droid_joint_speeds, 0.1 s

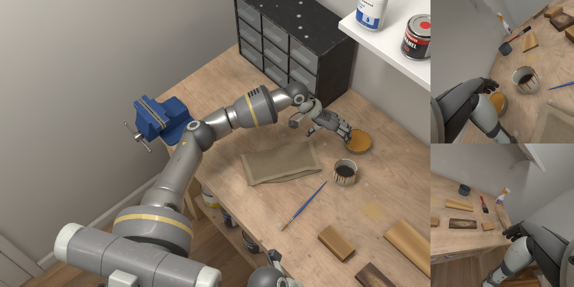R joints 132 22 -76 110 -99 103 -95, 535 19 338, 0 0 -100, 100 0 0, 81, tips 13 -10 103, 18 89 104, 3 90 105, -11 90 102, -24 88 86. L joints 40 75 -7 67 96 -65 -35, 581 610 90, 5 -5 -100, -98 20 -6, 81, tips 12 22 97, 17 -100 97, 4 -101 98, -11 -102 95, -24 -99 77. Torso joints 201. Camera 475 -273 1444, -15 53 -84, 99 11 -11

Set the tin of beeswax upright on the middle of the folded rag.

[0.00, 0.00, 0.00, -0.01, 0.00, 0.00, 0.00, 0.00, 0.000, 0.000, 0.000, 0.000, 0.000, 0.000, 0.000, 0.000, 0.000, 0.000, 0.000, 0.000, 0.000, 0.000, 0.000, 0.70, -0.29, -0.42, -0.26, -0.80, 0.03, 0.75, 0.00, 0.000, 0.000, 0.000, 0.000, 0.000, 0.000, 0.000, 0.000, 0.000, 0.000, 0.000, 0.000, 0.000, 0.000, 0.000, 0.000]
